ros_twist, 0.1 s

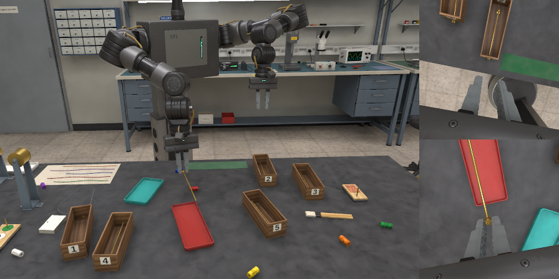R 632 -275 141, 12 -3 -99, -23 -97 0, 11. L 509 157 266, 12 -7 -99, -49 -87 0, 23. Base. Camera 1514 -667 635, -81 46 -37, 50 87 -2

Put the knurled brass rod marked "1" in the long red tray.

right_twist: {linear: {x: 0.095, y: 0.003, z: -0.155}, angular: {x: 0.00, y: 0.00, z: 0.00}}
right_gripper: {position: 0.000}
left_twist: {linear: {x: 0.000, y: 0.000, z: 0.000}, angular: {x: 0.00, y: 0.00, z: 0.00}}
left_gripper: {position: 0.023}
cmd_vel: {linear: {x: 0.000, y: 0.000}, angular: {z: 0.00}}
